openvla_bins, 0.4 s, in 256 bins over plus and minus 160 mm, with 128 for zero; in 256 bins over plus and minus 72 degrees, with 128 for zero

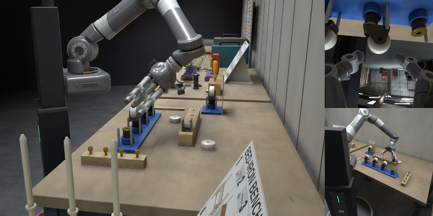R -90 -28 1252, -69 67 26, -11 26 -96, 57, tips 0 -41 175, 30 120 161, 0 39 178, -30 124 157. Base. Camera 443, -1 -97 -26

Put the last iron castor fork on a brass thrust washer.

172 118 113 152 100 94 73 128 130 128 128 128 127 128 124 128 128 128 128 128 128 128
